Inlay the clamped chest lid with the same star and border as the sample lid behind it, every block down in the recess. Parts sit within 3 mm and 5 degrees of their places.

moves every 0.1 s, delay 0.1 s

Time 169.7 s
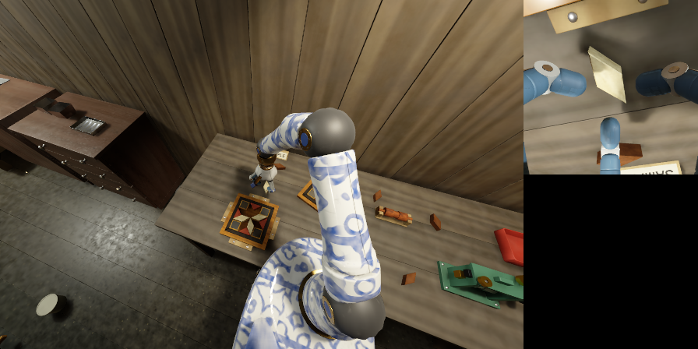C557 R502686358500600500455500589044t500470632i526515633m474515632e527563310

R501501501500500500500
hold
hold
R499505498501499500500
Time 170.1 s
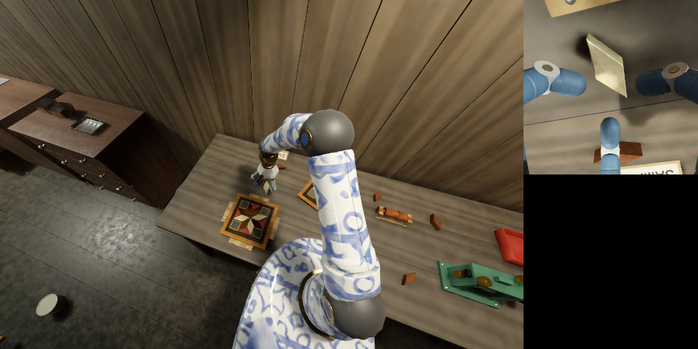C557 R503687359500600500455500589044t500470632i526515633m474515632e527563311

R500510496
R500514495500498500500
R501514496
R500511498
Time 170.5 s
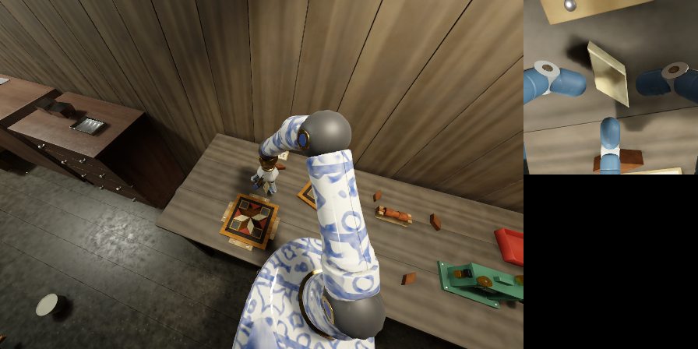C557 R503692357500600500453500588044t500470632i526515633m474515632e526565312

R500506499
hold
R501501500
Rt500504500i497499500m502499500
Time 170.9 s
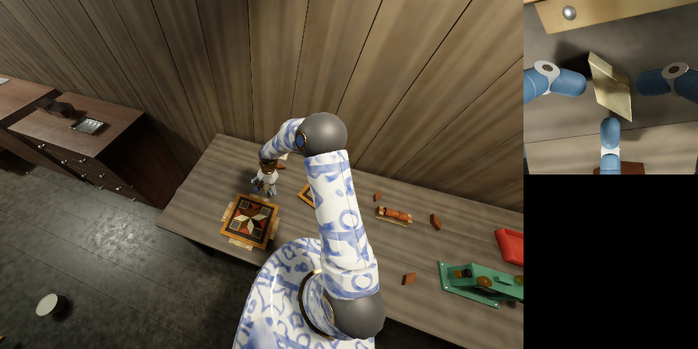C557 R503694357500600500453500588044t500470632i526515633m474515632e526566313

R500500500t500509500i493496500m507496500
Rt500511500i490494500m510495500
Rt500501499i498499499m502500499
Rt500500499i498499498m502499499
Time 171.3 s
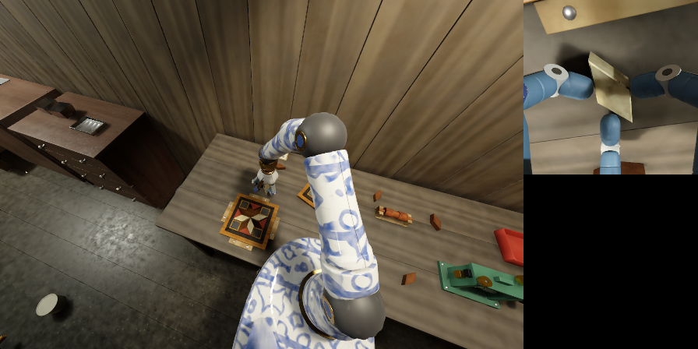C557 R503694357500600500453500588029t500479633i520512633m479511633e526566313

hold
Rt500502500i498499499m502499499
R500497500
R500493500
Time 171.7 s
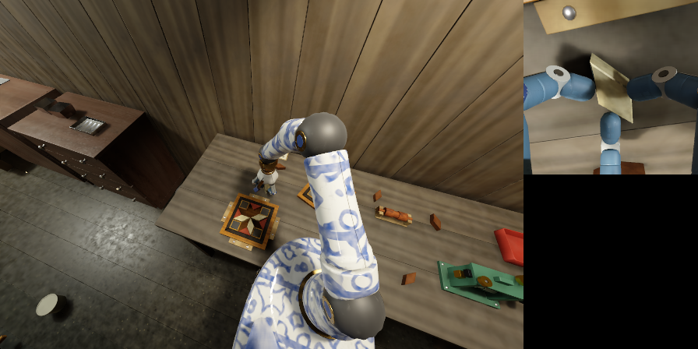C557 R503694357500600500453500588030t500478632i520512632m480511632e526566313

R500489500
R500486500
R500490500
hold
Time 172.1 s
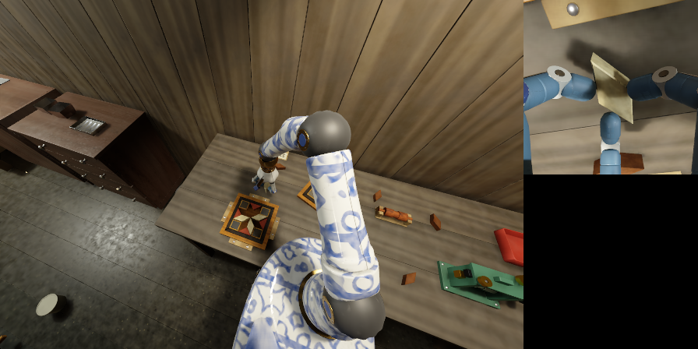C557 R503689357500600500453500588029t500478632i520512632m480511632e527563311

R500499500
hold
R499498498
R495489491500499500500
R489479481
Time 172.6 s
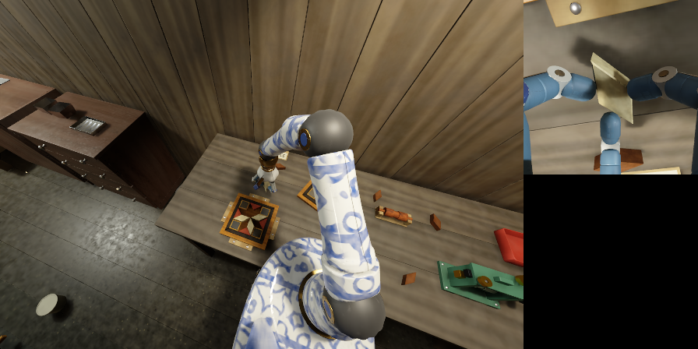C557 R502688356500600500452500588029t500478632i520512632m480511632e527562309

R479480464500497500500m502500500
R471488450500495500500t500501499
R468496445499495500500
R471502449499496500500i497498499
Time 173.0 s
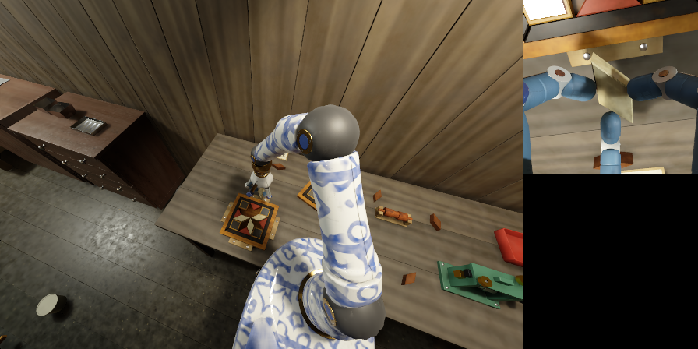C557 R493682340500600501448499585029t500478632i520512632m480512632e521553299

R479509462499497500500
R487513476
R494509489
R498503497
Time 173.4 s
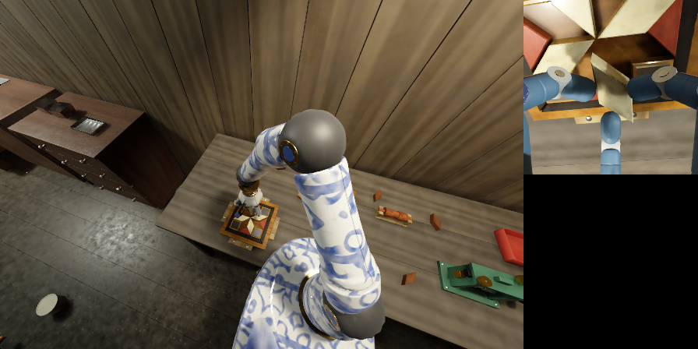C557 R485685326500600500445500583029t500478632i520512632m480512632e514553296

hold
hold
R500501501
R499503501
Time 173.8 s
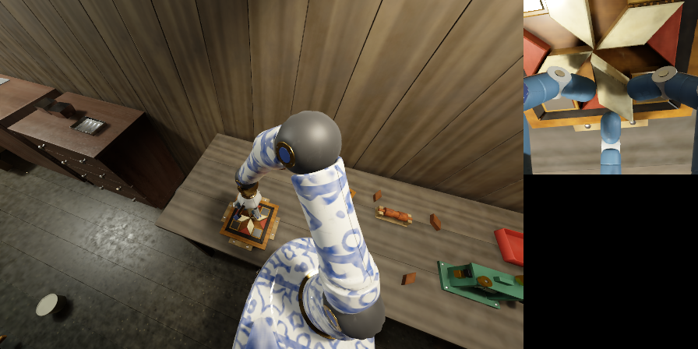C557 R485686325500600500445500584029t500478632i520512632m480512632e514553296

R499504501
R500505501
R500505500
R500506500
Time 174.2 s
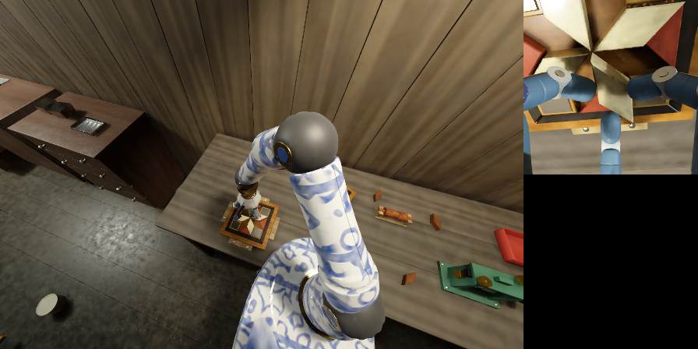C557 R485688326500600500445500584029t500478632i520512632m480512632e513554297

R500506500
R500506500
R501505501
hold
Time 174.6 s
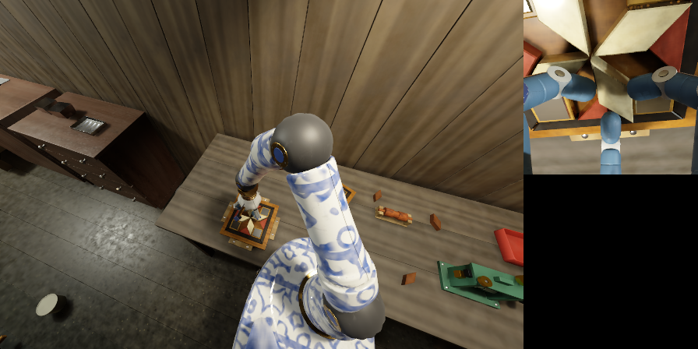C557 R485690326500600500445500584029t500478632i520512632m480512632e512556299

R500501501
hold
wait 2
Rt500501500i498499499m501500500
Rt500501500i499500500m501500500
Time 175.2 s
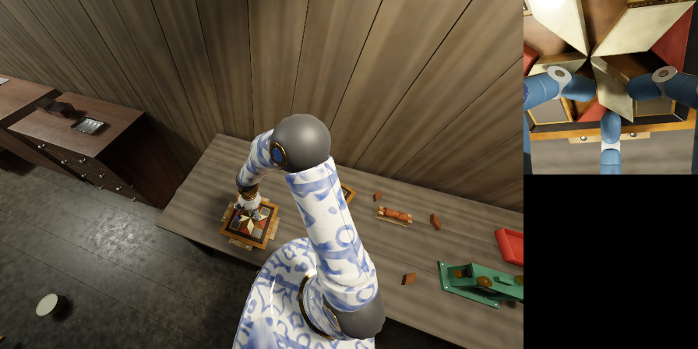C557 R485691326500600500445500584029t500478632i520512632m480512632e512556299

Rt500499500i501501500m499501500
Rt500498500i502501500m498501500
Rt500497500
Rt500497500
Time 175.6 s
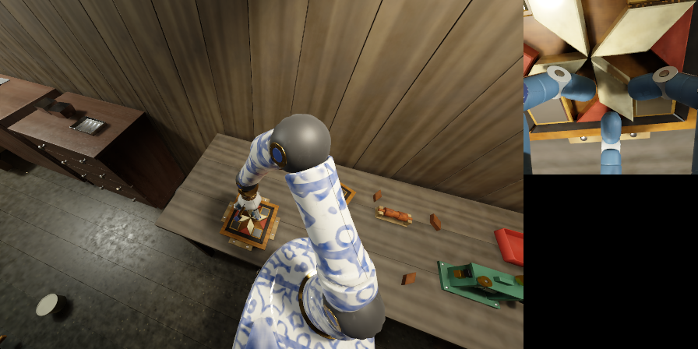C557 R485691326500600500445500584033t500477632i521513632m479512632e512556299

Ri501500500
hold
R500497500t500499501
R500492500
R503487504500501500500t500495500i504502500m496503500
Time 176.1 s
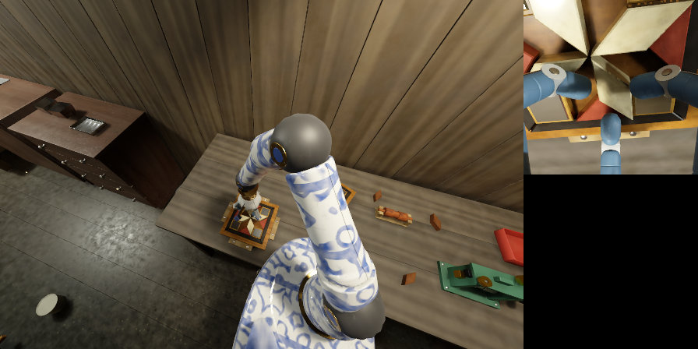C557 R485689326500600500445500584035t500474633i522513632m478513633e513555298

R507482511500503500500
R515483525500508500500m496502500
R524487541500514500500t500499500i502501500
R530492553500520500500m499500500
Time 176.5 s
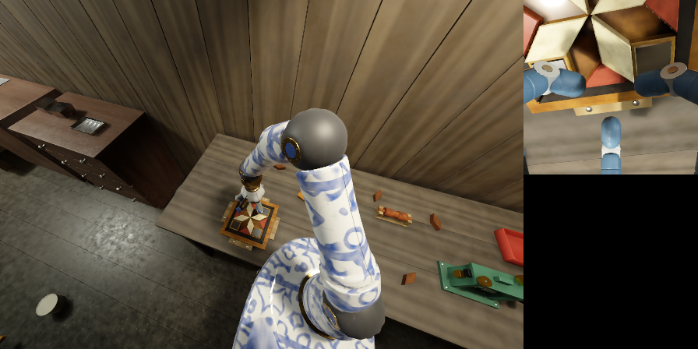C557 R491683337500600500455500589044t500470632i526515632m474515633e519554299

R532494558500524500500
R532494558501526500500
R532494557501528500500
R533494557501528500500
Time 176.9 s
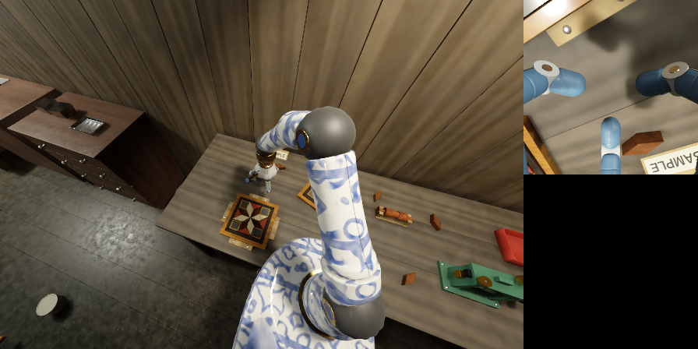C557 R504680361500600499491501600045t500470632i526515633m474515633e525560308

R533494558501526500500
R531498555501523500500
R527504549501518500500
R521512537501512499500
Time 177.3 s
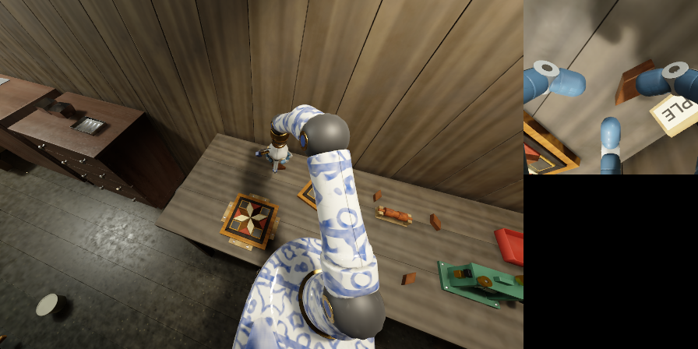C557 R517680384500600499525501597045t500470632i526515633m474515633e530572318

R512519522501506499500
R505517510
R501509502
hold
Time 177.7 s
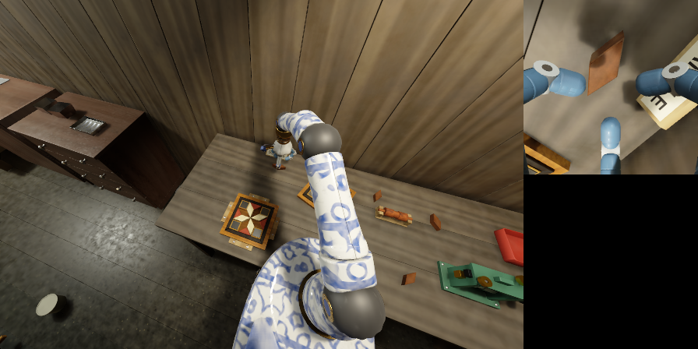C557 R520686390500600500530500595045t500470632i526515633m474515633e530580322

hold
hold
R498505499
R497511497
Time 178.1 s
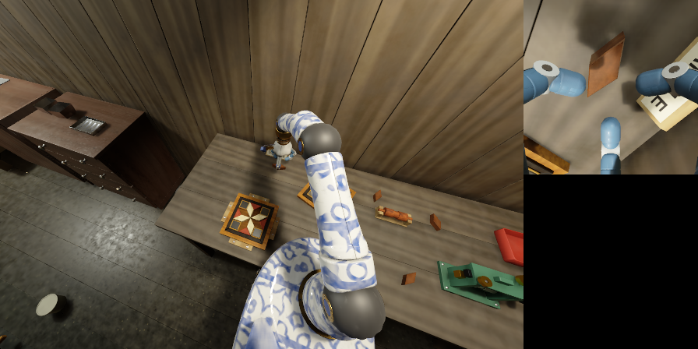C557 R520687390500600500530500595045t500470632i526515633m474515633e530581322

R497514496
R497513497
R498510498500501501500
R499507499
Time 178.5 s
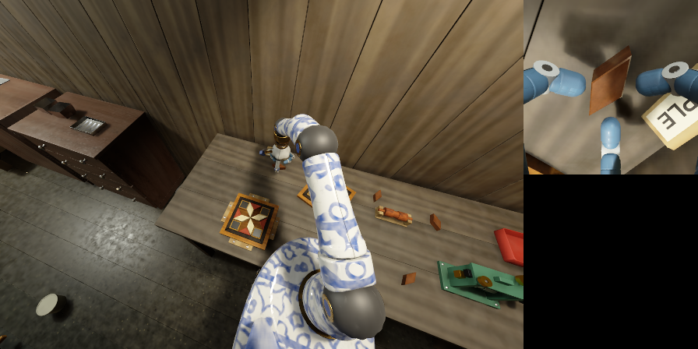C557 R518692389500600500531500595045t500470632i526515633m474515633e530583323

R501503500500500500500
R501501500
hold
Rt500504500i498499500m502499500
Rt500510500i493496500m507496500
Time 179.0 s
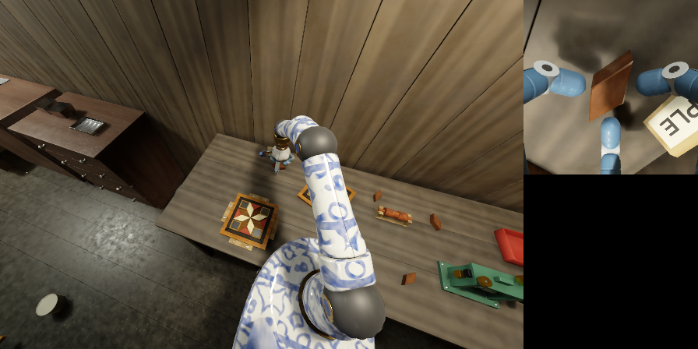C557 R519693389500600500531500595044t500470632i526515633m474515633e529584323

Rt500511500i490494500m510494500
Rt500501500i498499499m502499499
Rt500499499i498499498m502499498
Rt500501499i498498498m502498498
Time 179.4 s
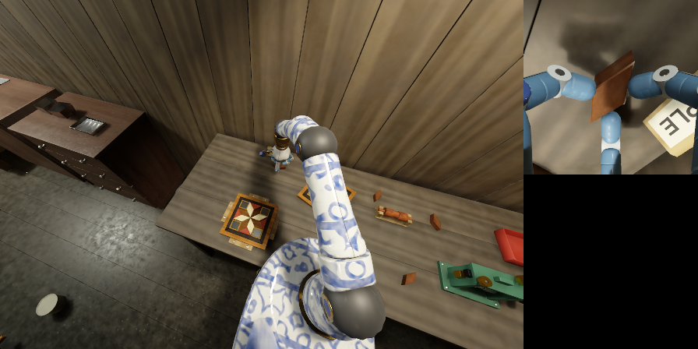C557 R519693389500600500531500595031t500477633i521512633m480512633e529583323

R500499500i498499499
R500497500
R500494500
R500489500t500502499m502499499
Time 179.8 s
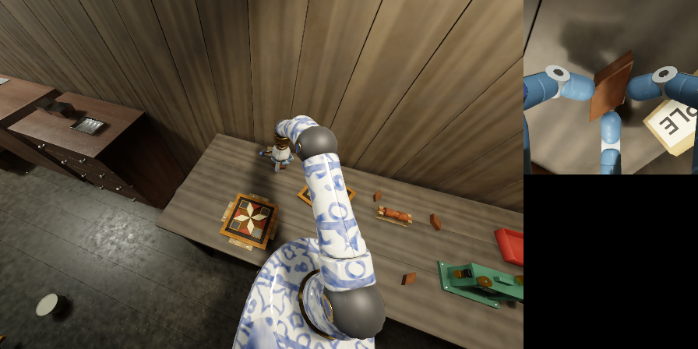C557 R519692389500600500531500595030t500477633i520512632m480512632e530583323

R500486499
R500490499
R500496500
hold
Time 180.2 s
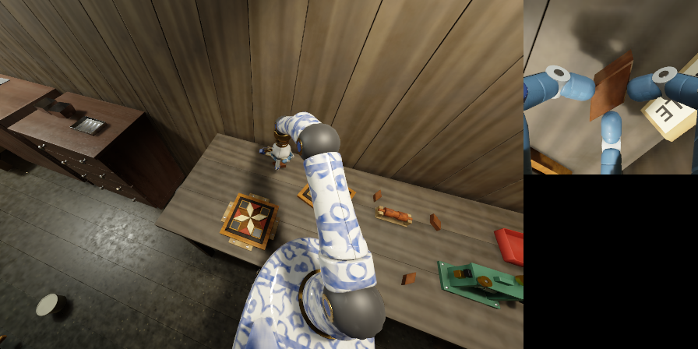C557 R519688389500600500531500595029t500477632i520512632m481512632e530580322

hold
R499487496
R497475490500501500500
R491473473500503500500
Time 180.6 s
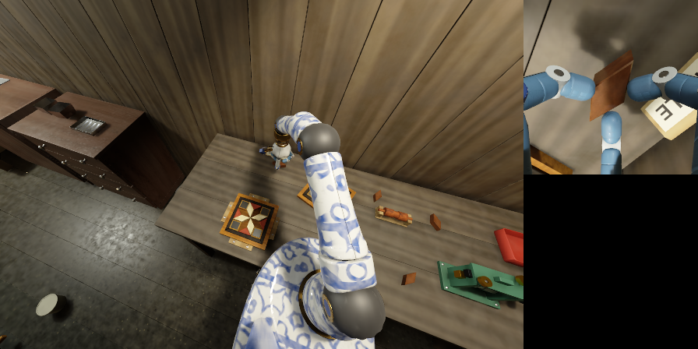C557 R518685388500600500531500595029t500477632i520512632m481512632e530576319

R484481457500506500500
R480490446500508500500
R478497440499509500500
R478501439499511500500
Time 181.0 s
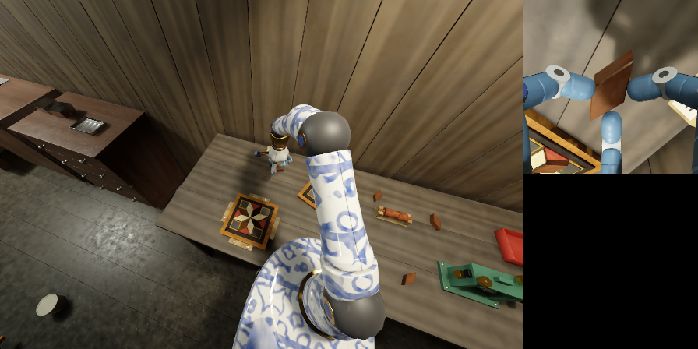C557 R512678369500600501539499592029t500477632i520512632m481512632e525560307

R478502439499512501500
R478501438499512501500
R479501439499512500500
R478501439499511500500
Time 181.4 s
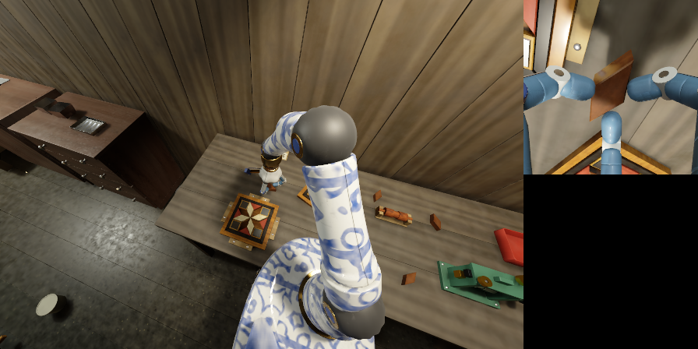C557 R503679343500600501555500584029t500477632i520512632m481512632e518550294

R478502440499510500500i499498500m501498499
R480504444499509500500
R483506452499507500500
R488511466
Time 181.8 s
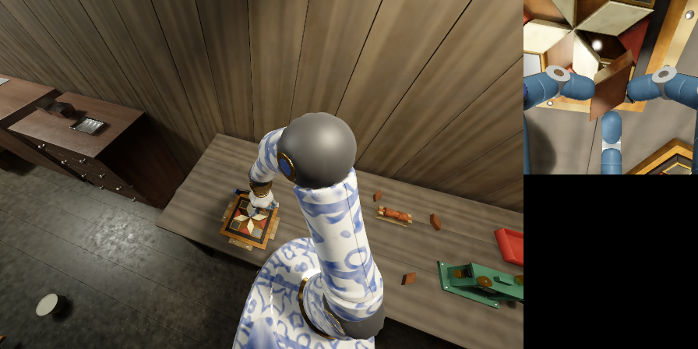C557 R494680319500600501566499575029t500477633i520512632m481512632e512545283

R493514480499502500500
R497510492
R499504498
hold
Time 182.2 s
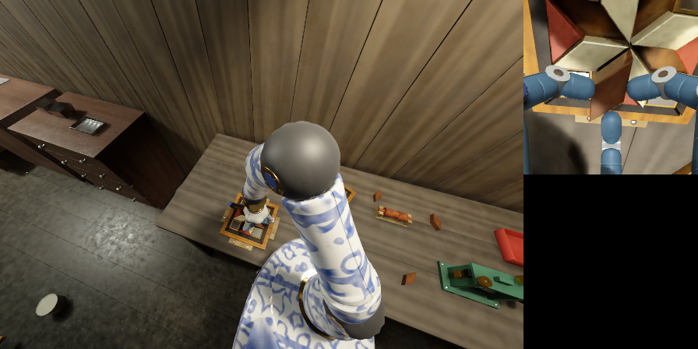C557 R492684311501600500568500573029t500477633i520512632m481512632e508547283

hold
R502500500
R503500500
R502501501
